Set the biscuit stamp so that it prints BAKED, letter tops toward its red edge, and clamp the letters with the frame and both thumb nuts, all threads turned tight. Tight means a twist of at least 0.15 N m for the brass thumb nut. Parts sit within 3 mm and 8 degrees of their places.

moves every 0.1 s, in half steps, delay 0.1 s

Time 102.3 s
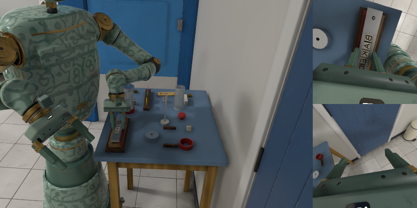C531 R450620376572564473464500407110e340593377 L460673479504597475400504501034e495628554

hold
hold
hold
hold
L498492502504502500500
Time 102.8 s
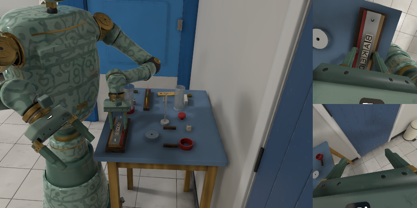C531 R450620376572564473464500407110e340593377 L460673479504597475400504501048e495628554

L498484504508502501500
L500478504516500504500
L499476506524498505500
L499474508530500504500
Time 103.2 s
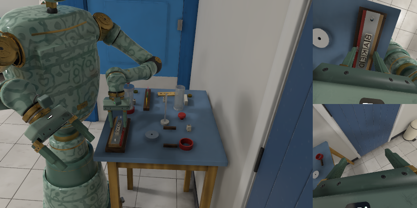C531 R450620376572564473464500407110e340593377 L460671479503598481400503502048e497626551

L499476508530500504500
L500484504520500502500
L500494502
hold
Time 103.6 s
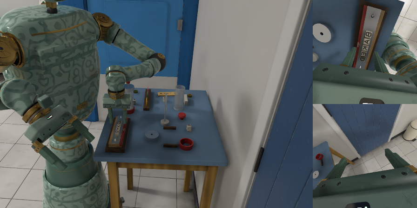C531 R450620376572564473464500407110e340593377 L460666480500600499400500502048e501618540

hold
L515490522500500500492e504498529
L535482545
L552484569500496500500
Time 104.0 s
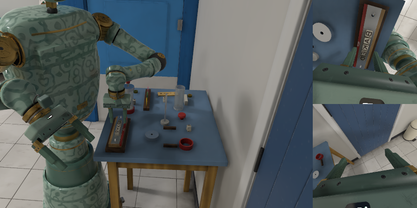C531 R450620376572564473464500407110e340593377 L462665483500600499400500502040e502617546

L560490582500490500500
L564494587500466500500
L564496587502440500500
L557498578502418502500
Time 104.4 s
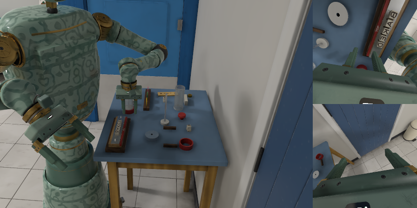C531 R450620376572564473464500407110e340593377 L473663497500600499400500492040e503613564

L550498567500408500500
L545498558500404500500
L541498556500404500500
L541500556500402500500
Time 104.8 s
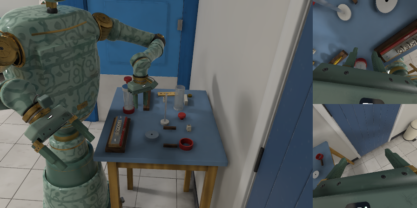C531 R450620376572564473464500407110e340593377 L484663512500600499424499435040e500605583

L541500556500404500500
L541500556502404500500
L541500556502404500500
L541500556500404500500
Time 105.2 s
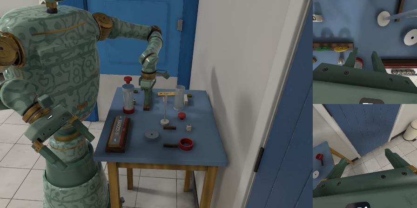C531 R450620376572564473464500407110e340593377 L493663523500600499484499401040e495598595

L541500556500404500500
L542500554500404500500
L542500554500404500500
L544500554500402500500
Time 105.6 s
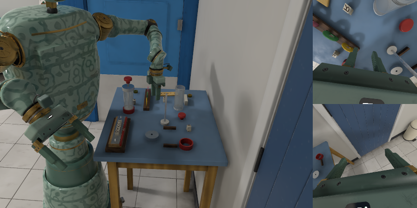C531 R450620376572564473464500407110e340593377 L502663534500600499551500414040e490592604

L544500554500404500500
L544500554500404500500
L544500554500406500500
L544500552500404500500
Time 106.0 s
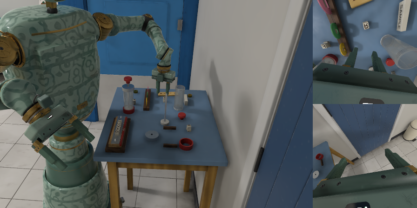C531 R450620376572564473464500407110e340593377 L511663545500600499594500467040e485587609

L544498552500404500500
L546498552500402500500
L548500550502402500500
L548500548502404500500
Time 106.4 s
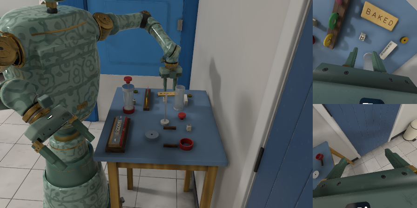C531 R450620376572564473464500407110e340593377 L521663556500600499593501536040e482583612

L551500547500406500500
L560500550500406498500
L572502553502412498500
L582512551502432500500
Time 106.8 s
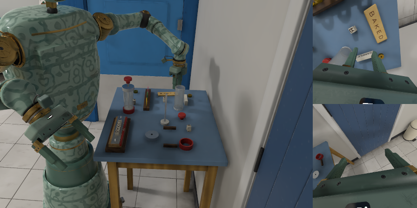C531 R450620376572564473464500407110e340593377 L532663566500600499549501587040e482584612

L586526541500458500500
L571548531500480498500
L548564520500494498500
L523558509
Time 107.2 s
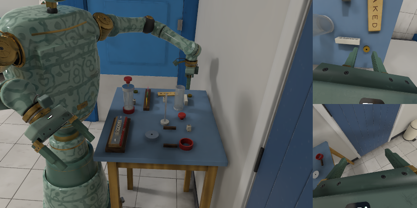C531 R450620376572564473464500407110e340593377 L549668575499600499515501599040e488590606

L510540503
L502518500
hold
L498500498
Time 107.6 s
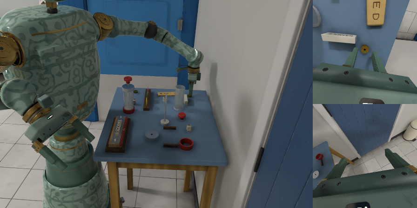C531 R450620376572564473464500407110e340593377 L552677576500600499515501599040e490595602

hold
hold
hold
L498508500
L496516501
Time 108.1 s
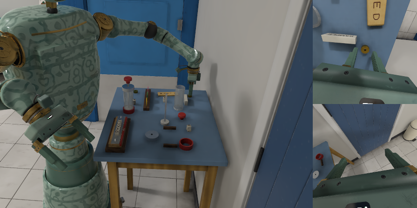C531 R450620376572564473464500407110e340593377 L552677576500600499515501599040e490595602

L496520501
L498518500
L498514500
L498510500e504498497
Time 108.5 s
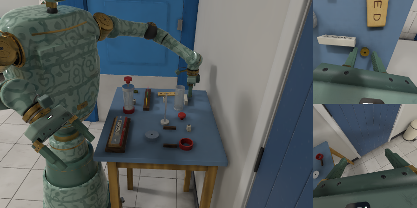C531 R450620376572564473464500407110e340593377 L552681576500600499515501599040e491597602

hold
hold
hold
L500498500500500500460
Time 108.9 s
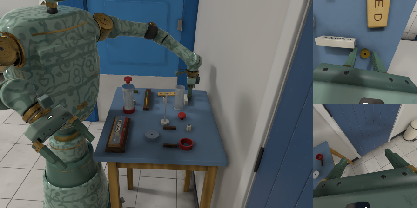C531 R450620376572564473464500407110e340593377 L552682576500600499515501599040e491596601

hold
hold
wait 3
L498484500
L496456500
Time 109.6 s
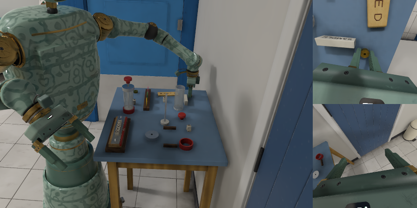C531 R450620376572564473464500407110e340593377 L552682576500600499515501599023e491596601

L484428498
L463414493
L437424486
L414446479
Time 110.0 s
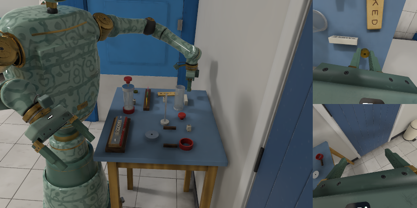C531 R451620376572564473464500407110e340593377 L548670575501600500515500599023e487590607

L401468470
L396486459500498502500
L404496446
L410498430498496502500
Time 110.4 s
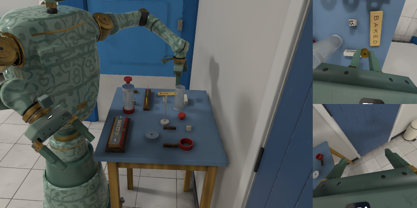C531 R450620376572564473464500407110e340593377 L529662569501600500515500599023e479581615

L419496419498496502500
L426496412
L432496411500498502500
L435496407500496500500
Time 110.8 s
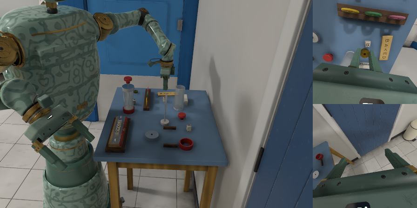C531 R450620376572564473464500407110e340593377 L511661552500600500513500599023e481583613

L439494406498496500500
L443494404498496500500e551550444
L446494403
L446492401500496500500
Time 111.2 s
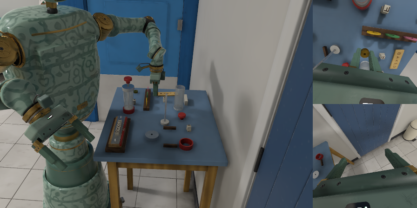C531 R450620376572564473464500407110e340593377 L499660535500600499510500599023e489591605

L448494401
L450494401498496500500
L450494401
L450494401498496502500
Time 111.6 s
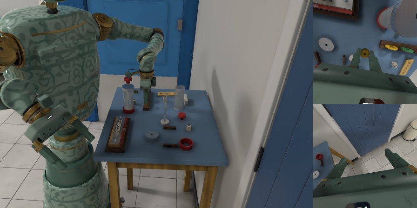C531 R450620376572564473464500407110e340593377 L488659514500600500508500600023e500602586

L450494399500496502500
L450494399500496500500
L450496399
L450498401498498500500e499512379
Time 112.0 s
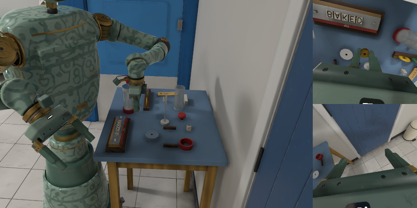C531 R450620376572564473464500407110e340593377 L478658494500600500506500600023e507606560

L450498401e488512386
L452500401e480510389
L454506404e473508396
L457512410e467512407
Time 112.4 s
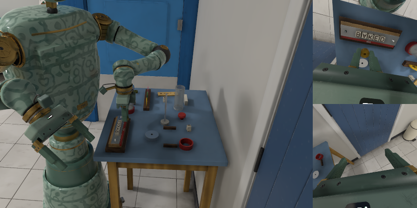C531 R450620376572564473464500407110e340593377 L467658473500600500505500600023e505608535

L466514431e470516434
L479516459
L490514483
hold
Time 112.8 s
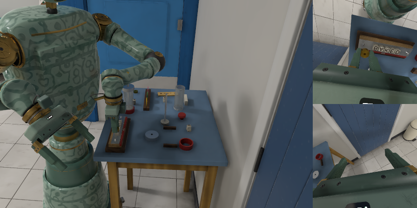C531 R450620376572564473464500407110e340593377 L460661458500600500505500600023e498611519

L500502500
hold
hold
L500512500
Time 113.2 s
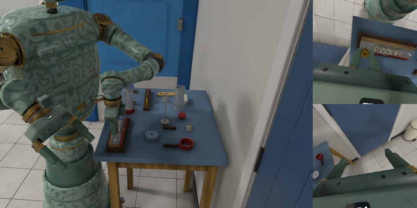C531 R450620376572564473464500407110e340593377 L460662458500600499505501600023e498611519

L500526498
L498532498
L498528500
L500522500
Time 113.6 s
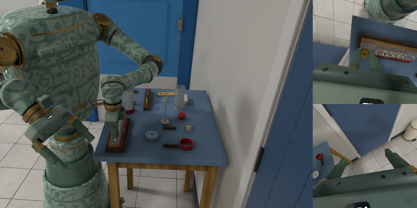C531 R450620376572564473464500407110e340593377 L460668457500600500505500600023e496615520

L500514502
L500510502
L500508500
L500508500
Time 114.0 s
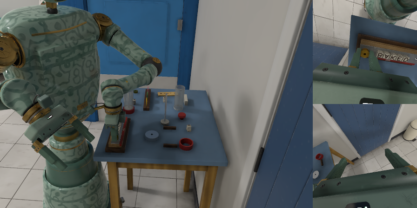C531 R450620376572564473464500407110e340593377 L460671457500600500505500600023e496617520

L500506500
hold
hold
hold
L500502500500518500500
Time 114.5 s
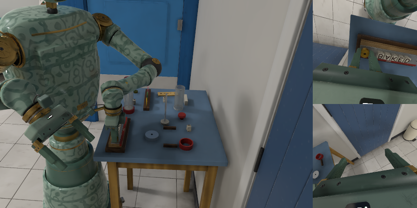C531 R450620376572564473464500407110e340593377 L460671457500600500505500600022e495617521

L500504500500542500500e493514505
L500506500500578500500
L500506500500606500500
L500506500500622498500e489518505
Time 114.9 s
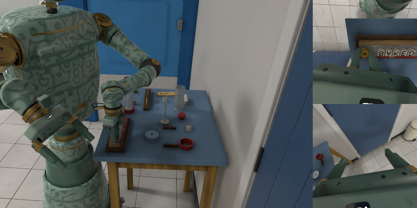C531 R450620376572564473464500407110e340593377 L460672457500600499543501590022e494619521

L500506500500624498500
L500506500502626498500e488520502
L500506500502624498500
L500506500502624498500
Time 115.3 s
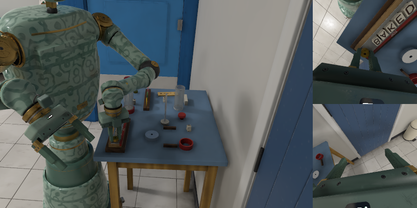C531 R450620376572564473464500407110e340593377 L460672457500600499594500535022e493622522

L500506500500626498500e490518503
L500504500500626498500
L500504500502626498500e485520504
L498504500502626498500
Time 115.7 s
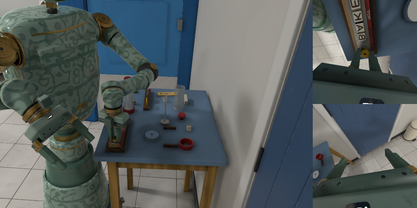C531 R450620376572564473464500407110e340593377 L460672458500600499587500450022e492624522

L498504500500624498500
L498504500500624500500e487518504
L500504500500626500500
L500504500500626498500
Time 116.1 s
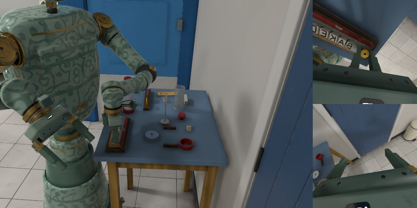C531 R450620376572564473464500407110e340593377 L460672457500600500516500401022e489627523

L500504500500626498500e486518502
L500504500500624498500
L500504500500624498500e484520502
L500504500502626498500
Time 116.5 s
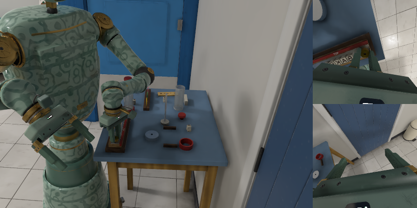C531 R450620376572564473464500407110e340593377 L460672457500600499426499433022e487631524

L500504500502626498500e484516502
L500504500500626498500
L500504500500626498500e484518502
L500504500502624498500
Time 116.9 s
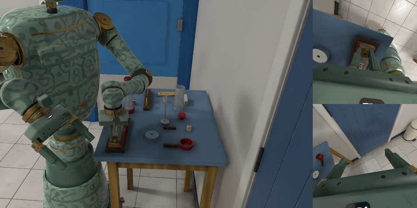C531 R450619376572564473464500407110e340592377 L460672457500600499400500505022e485633524

L498504500502616498500e482518500
L500500500500502500500
hold
hold
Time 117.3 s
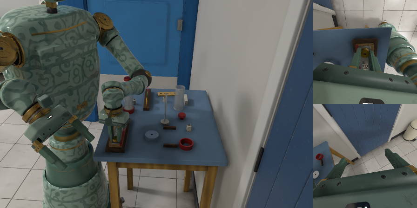C531 R450620376572564473464500407110e340593377 L460672457500600499404500529022e484633524

hold
hold
Le508490499
Le527468495
Le541448493
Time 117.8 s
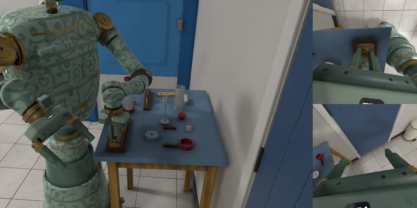C531 R450620376572564473464500407110e340593377 L460672457500600499404500529022e485633524

Le546440490
Le542436487
Le536436484
Le524454489
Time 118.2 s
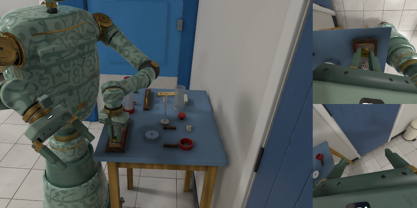C531 R450620376572564473464500407110e340593377 L460672457500600499404500529022e493621522

hold
hold
hold
L500500500500502500512
L500500500502494500500
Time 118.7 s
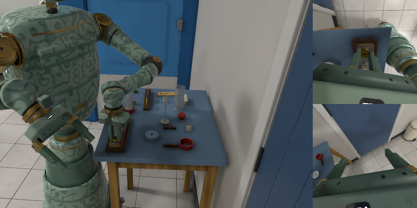C531 R450620376572564473464500407110e340593377 L460672457500600499404500529022e496615520

L500500500502452500500
L500500500500408500500
L498500502498386500500
L498498502498382500500
